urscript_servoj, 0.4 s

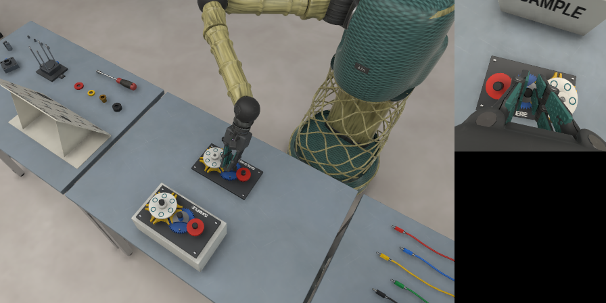R joints 103 44 72 106 73 65 63, 832 -160 86, 44 4 -90, 8 -100 0, 16. Torso joints 562. Camera 1325 259 1173, -41 -35 -84, -65 76 0
servoj([1.7909, 0.7655, 1.2507, 1.8457, 1.2698, 1.1304, 1.1013])
rq_move(218)
set_torso([0.562])

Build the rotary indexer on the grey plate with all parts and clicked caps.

servoj([1.7978, 0.7664, 1.2530, 1.8473, 1.2800, 1.1352, 1.0977])
rq_move(254)
